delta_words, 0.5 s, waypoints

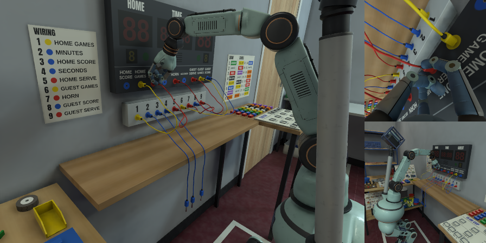R -105 129 915, -36 87 33, -65 -49 58, 24, tips 0 28 102, 12 -7 137, -18 2 143. Base. Camera 1262, 1 32 95, 100 -5 0

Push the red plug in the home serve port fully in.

R left 2 away 2 tipaway 0 open 17t500500498i516522510m492507503 B500500500
